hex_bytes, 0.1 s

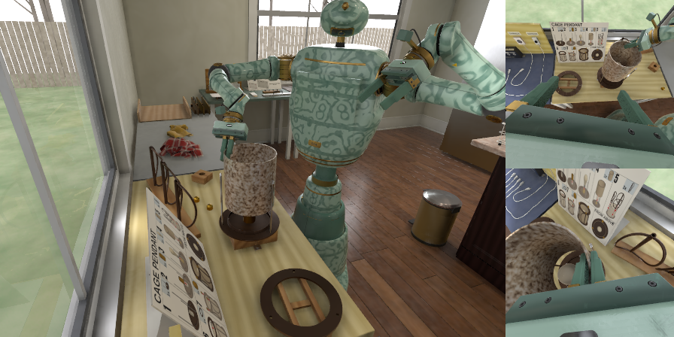R -85 398 864, -15 76 -63, -97 1 25, 6. L 311 167 728, -72 68 -15, -10 10 99, 110. Base. Camera 698, 1 45 89, 100 -2 0

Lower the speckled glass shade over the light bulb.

782802893800800800FFF800800800800800800000800800800
